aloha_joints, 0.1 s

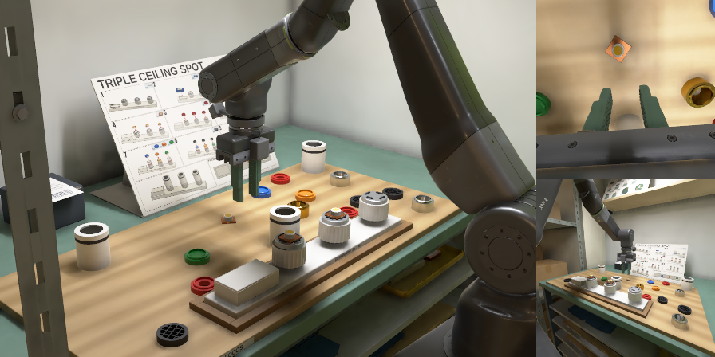R joints -8 43 78 0 60 4, 606 6 87, 0 0 -100, 7 -100 0, 32. Torso joints 469. Base. Camera -293 792 574, 68 -64 -36, -68 -73 1
[-0.131, 0.751, 1.354, -0.002, 1.040, 0.062, 0.29, 0.469, 0.000, 0.000, 0.000]

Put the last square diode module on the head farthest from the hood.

[-0.137, 0.823, 1.261, -0.004, 1.053, 0.056, 0.29, 0.469, 0.000, 0.000, 0.000]
